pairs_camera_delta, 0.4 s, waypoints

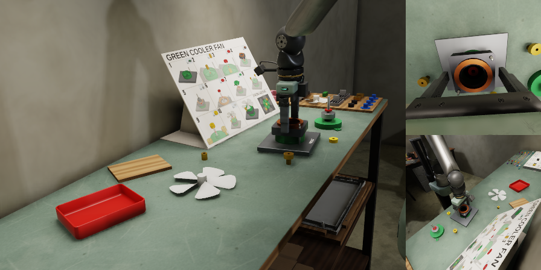R 241 -35 1092, 7 94 32, 43 -32 84, 100. Base. Camera 404, -7 -94 -33

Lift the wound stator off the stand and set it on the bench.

position x=+1 y=+9 z=+3 rotation rx=+0.1 ry=-0.1 rz=+0.1 | base forward=+0 left=+0 turn_left=+0.0
